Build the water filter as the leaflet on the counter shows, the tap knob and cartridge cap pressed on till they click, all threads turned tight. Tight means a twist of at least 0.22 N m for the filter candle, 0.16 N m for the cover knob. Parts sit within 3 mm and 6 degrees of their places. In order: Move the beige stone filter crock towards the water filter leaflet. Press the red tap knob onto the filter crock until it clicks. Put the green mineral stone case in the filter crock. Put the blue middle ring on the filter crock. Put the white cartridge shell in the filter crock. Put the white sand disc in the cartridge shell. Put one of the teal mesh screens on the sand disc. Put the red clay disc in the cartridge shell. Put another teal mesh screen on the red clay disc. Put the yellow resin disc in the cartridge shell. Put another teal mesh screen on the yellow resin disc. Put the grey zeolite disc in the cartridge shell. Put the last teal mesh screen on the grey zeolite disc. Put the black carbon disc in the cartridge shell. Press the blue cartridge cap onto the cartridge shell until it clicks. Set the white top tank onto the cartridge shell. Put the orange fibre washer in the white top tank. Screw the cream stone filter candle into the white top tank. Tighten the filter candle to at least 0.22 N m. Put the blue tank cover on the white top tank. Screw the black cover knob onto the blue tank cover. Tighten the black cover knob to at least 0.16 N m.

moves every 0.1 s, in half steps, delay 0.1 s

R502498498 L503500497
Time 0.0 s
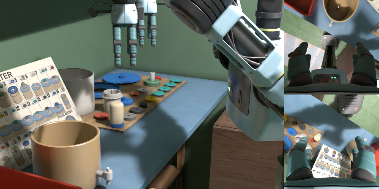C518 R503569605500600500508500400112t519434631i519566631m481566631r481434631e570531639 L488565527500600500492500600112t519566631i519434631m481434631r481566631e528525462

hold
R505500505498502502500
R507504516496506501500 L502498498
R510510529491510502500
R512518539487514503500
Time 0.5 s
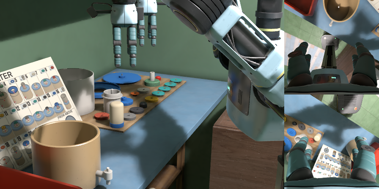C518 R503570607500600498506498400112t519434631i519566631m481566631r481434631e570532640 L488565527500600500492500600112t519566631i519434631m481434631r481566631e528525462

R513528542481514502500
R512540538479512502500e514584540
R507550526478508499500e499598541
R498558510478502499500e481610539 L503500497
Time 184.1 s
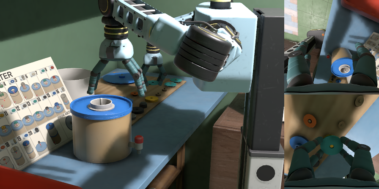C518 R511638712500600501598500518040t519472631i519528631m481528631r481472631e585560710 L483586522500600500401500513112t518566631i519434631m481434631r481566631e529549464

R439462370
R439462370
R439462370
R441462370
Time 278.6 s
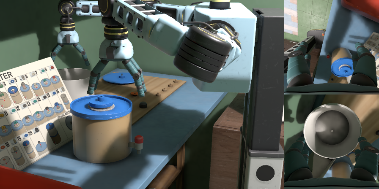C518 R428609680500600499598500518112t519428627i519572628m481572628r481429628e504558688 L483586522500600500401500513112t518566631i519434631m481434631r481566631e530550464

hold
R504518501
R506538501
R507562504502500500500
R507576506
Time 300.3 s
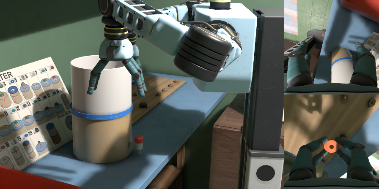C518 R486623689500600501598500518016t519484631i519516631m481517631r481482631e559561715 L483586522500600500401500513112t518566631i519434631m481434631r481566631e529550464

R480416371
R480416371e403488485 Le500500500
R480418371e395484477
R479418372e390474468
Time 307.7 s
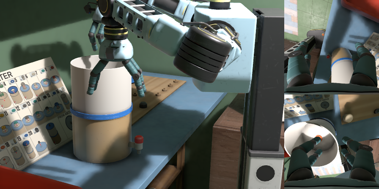C518 R471576605500600500557500582051t519466631i519534631m481534631r481466631e500539674 L483586522500600501401500513112t518566631i519434631m481434631r481566631e530550464

R510500547500450500500
R510500547500450498500
R510502547500450498500
R510502547500450498500
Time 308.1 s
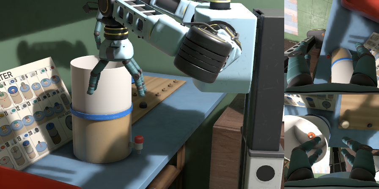C518 R473575612500600499532501595051t519466631i519534631m481534631r481466631e503540680 L483586522500600501401500513112t518566631i519434631m481434631r481566631e530550464

R510508547500450500500e523506536
R512514548500450500500e529500537
R512522548500450500500e530504539
R512528548500450500500
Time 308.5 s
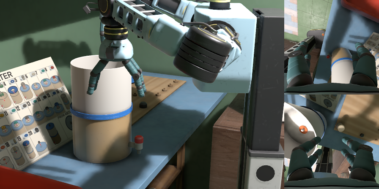C518 R474577620500600499505501600051t519466631i519534631m481534631r481466631e507541686 L483586522500600501401500513112t518566631i519434631m481434631r481566631e530550464

R510532547500450500500
R510534547500448500500
R510536547500450500500
R510548545502452500500
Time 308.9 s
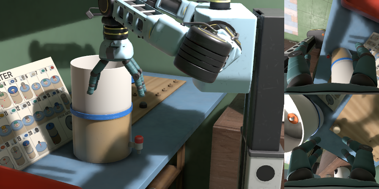C518 R475582627500600499477501597051t519466631i519534631m481534631r481466631e511544693 L483586522500600501401500513112t518566631i519434631m481434631r481566631e530550464

R511566541502456500500
R508588530500468498500
R506606520500480498500
R504616509
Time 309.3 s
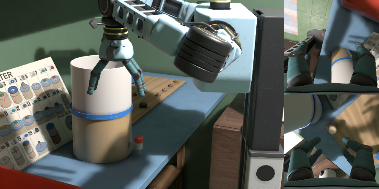C518 R476591634500600500453500588051t519466631i519534631m481534631r481466631e515550698 L483586522500600501401500513112t518566631i519434631m481434631r481566631e530550464

R503620505
R504618501
R504612501
R504592501500500502500
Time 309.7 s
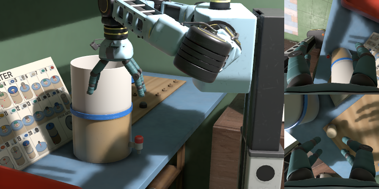C518 R476610635502600500450501586051t519466631i519534631m481534631r481466631e516558700 L483586522500600500401500513112t518566631i519434631m481434631r481566631e530550464

R504566501
R504540501
R504522501
R502510500
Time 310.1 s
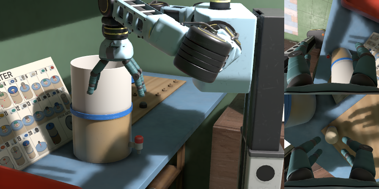C518 R477623635501600500450500586051t519466631i519534631m481534631r481466631e516563700 L483586522500600500401500513112t518566631i519434631m481434631r481566631e530550464

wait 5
R502500498
hold
hold
hold
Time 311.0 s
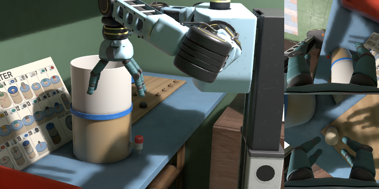C518 R477624635501600500450500587051t519466631i519534631m481534631r481466631e516564700 L483586522500600500401500513112t518566631i519434631m481434631r481566631e530550464

R502518500
R503540503500500502500
R503564503
R503574503
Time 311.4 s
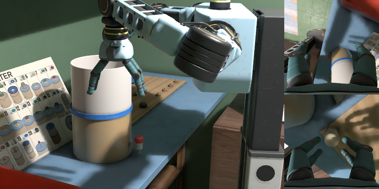C518 R477628635501600500450500587051t519466631i519534631m481534631r481466631e516565700 L483586522500600500401500513112t518566631i519434631m481434631r481566631e530550464

R504568501
R504554501
R504532501
hold
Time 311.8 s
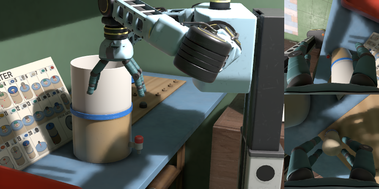C518 R477638635500600500450500587051t519466631i519534631m481534631r481466631e516569699 L483586522500600500401500513112t518566631i519434631m481434631r481566631e530550464

hold
Rt500505500i500495500m500495500r500505500
R502500500
Rt500505500
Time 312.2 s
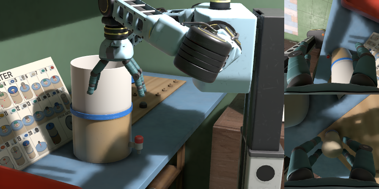C518 R477640635500600500450500587048t519468631i519532631m481533631r481468631e516570699 L483586522500600500401500513112t518566631i519434631m481434631r481566631e530550464

Rt500505500i500495500m500495500r500504500
Rt500505500i500495500m500495500r500504500
Rt500505500i500495500r500504500
Rt500505500i500495500m500501500r500504500
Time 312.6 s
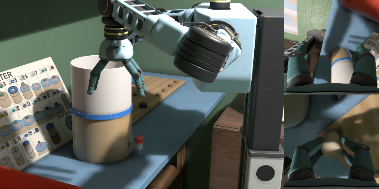C518 R477640635500600500450500587037t519474631i519527631m481528631r481472631e516570699 L483586522500600500401500513112t518566631i519434631m481434631r481566631e530550464

Rt499500500i500501500r500504500
Rt500507498i500488497m500487497r500510498
Rt500514495i500476492m500474492r500521493
Rt500515495i500475491m500474492r500521493
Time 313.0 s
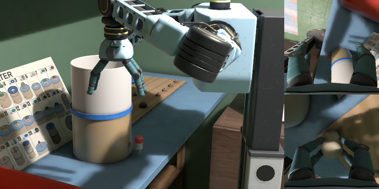C518 R477640635500600500450500587033t519477631i519526631m481527631r481475631e516570699 L483586522500600500401500513112t518566631i519434631m481434631r481566631e530550464

Rr500522492
Rt500514495i500477491m500476492r500523492
Rt500515495m500476491
Ri500476491m500475491r500524491
Rt499515495
Rt499516494i500475490m500474490r500525490
R502484500i500474490m500473490r500526490
R502462500t500517494i500473489m500473489
R502436500m500472489r500527489
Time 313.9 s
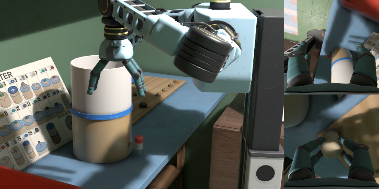C518 R477640635500600500450500587030t519478630i519524631m481525631r481476630e516570699 L483586522500600500401500513112t518566631i519434631m481434631r481566631e530550464

R502416500i500472488m500471488
R500406500t499519493i500469487m500469487r500530487e503460507
R502402500
R500400500500498500500
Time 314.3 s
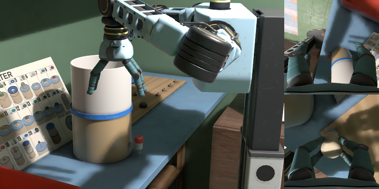C518 R477628635500600500450500587030t519478630i519524631m481525631r481476630e516565700 L483586522500600500401500513112t518566631i519434631m481434631r481566631e530550464

R498396498500494500500
R492390490500486500500
R484384482500474498500
R475380474500464498500
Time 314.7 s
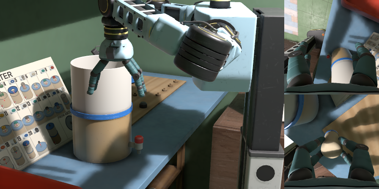C518 R476612635499600500447500585030t519478630i519523631m481525631r481476630e516559700 L483586522500600500401500513112t518566631i519434631m481434631r481566631e530549464

R470382467500456498500
R469384462500452500500e461452454
R469384462500450500500e462448449
R471384463500450502500e470436448
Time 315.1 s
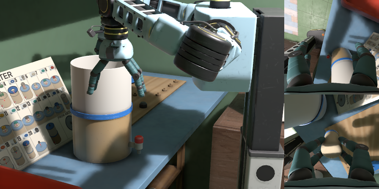C518 R472593630500600500430501572030t519478630i519523631m481525631r481476630e510552694 L483586522500600500401500513112t518566631i519434631m481434631r481566631e530549464

R476384462500450502500e479420446
R482386461500450502500e490408444
R490390461500450500500e498406444
R497404460500450500500e504414446
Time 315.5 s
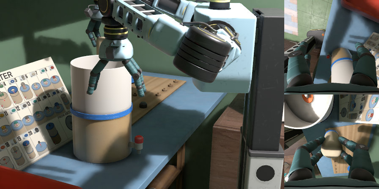C518 R467575624500600500413500549030t519478630i519523631m481525631r481476630e506540686 L483586522500600500401500513112t518566631i519434631m481434631r481566631e530550464

R501424459500450502500e503436451
R503448458500450502500e495460456
R503470458500450502500
R505486458500450500500
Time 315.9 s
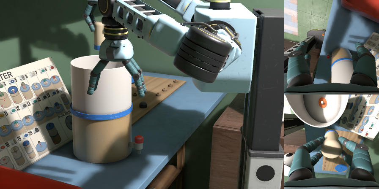C518 R466562617500600500403500523030t519478630i519523631m481525631r481476630e507529678 L483586522500600500401500513112t518566631i519434631m481434631r481566631e530550464

R505494458500450500500
R505498458500450500500e493486468
R505498458498450500500e495484468
R505498458498450502500
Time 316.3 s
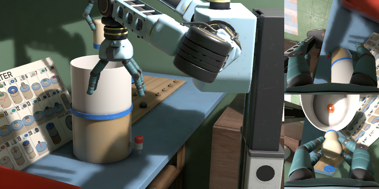C518 R466560610500600500400500495030t519478630i519523631m481525631r481476630e504528672 L483586522500600500401500513112t518566631i519434631m481434631r481566631e530550464

R507498459498450502500
R505500460500450500500
R505502460500450500500
R505510458500450500500
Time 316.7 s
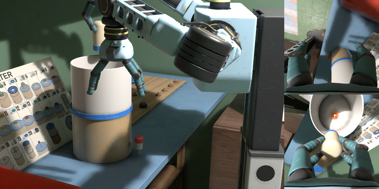C518 R467560603500600500405500468030t519478630i519523631m481525631r481476630e503526667 L483586522500600500401500513112t518566631i519434631m481434631r481566631e530550464

R505522458500450500500
R505536458500450500500
R505548460498450500500
R505556460498450502500
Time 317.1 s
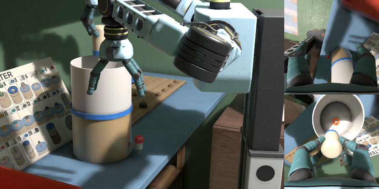C518 R467563596501600500418501443030t519478630i519523631m481525631r481476630e500528661 L483586522500600500401500513112t518566631i519434631m481434631r481566631e530550464

R505560460498450500500e482526478
R506558462500452500500
R506554464500456500500
R506544471500466502500
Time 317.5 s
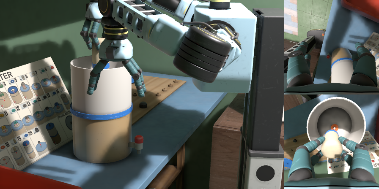C518 R468572589501600500437501422030t519478630i519523631m481525631r481476630e497533658 L483586522500600500401500513112t518566631i519434631m481434631r481566631e530550464

R504530480498476502500
R504516491498486500500
R503508497
R504502499500496500500
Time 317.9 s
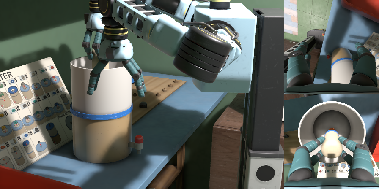C518 R468579585500600500450500413030t519478630i519523631m481525631r481476630e495536655 L483586522500600500401500513112t518566631i519434631m481434631r481566631e530550464

R504500501
hold
hold
hold
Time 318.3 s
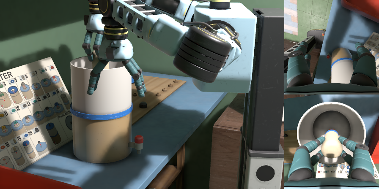C518 R468579584501600500452500412030t519478630i519523631m481525631r481476630e495536655 L483586522500600500401500513112t518566631i519434631m481434631r481566631e530550464

hold
hold
R503498505
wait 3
R504520501
R504542501500500502500
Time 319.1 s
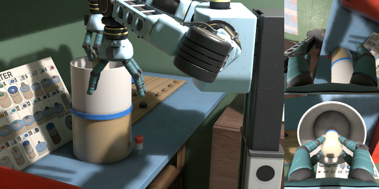C518 R468579585501600500452500412030t519478630i519523631m481525631r481476630e495536655 L483586522500600500401500513112t518566631i519434631m481434631r481566631e530550464

R506550501
R503544503
R503534505
R503526503t499518494i501470486m501469486r501530486
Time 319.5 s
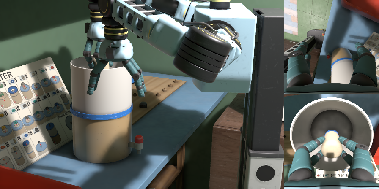C518 R468586584500600500452500412030t519478630i519523631m481525631r481476630e494539656 L483586522500600501401500513112t518566631i519434631m481434631r481566631e530550464

R503516503
hold
hold
hold
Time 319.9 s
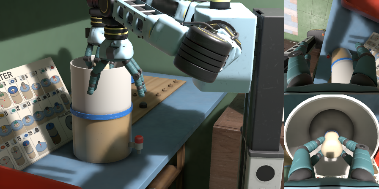C518 R468589585500600500452500412030t519478630i519523631m481525631r481476630e494540657 L483586522500600500401500513112t518566631i519434631m481434631r481566631e530550464

R502504502500546500500
R502504502500592500500e505486497
R502504502500630500500
R502504502500644500500
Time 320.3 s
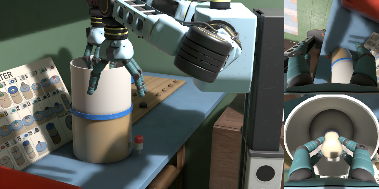C518 R468589584500600500436500423030t519478630i519523631m481525631r481476630e494539657 L483586522500600500401500513112t518566631i519434631m481434631r481566631e530550464

R502504502500648500500
R503504503500650500500e509476496
R503504505500652500500
R503504505500652500500
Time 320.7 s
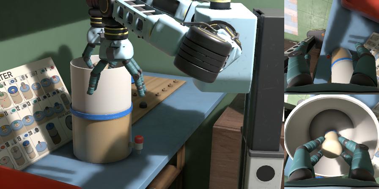C518 R468589584500600500400500492030t519478630i519523630m481525631r481476630e495536656 L483586522500600500401500513112t518566631i519434631m481434631r481566631e529550464

R503504505500652500500
R503504505500650500500e512472492
R503504505500650502500
R505504505500650500500
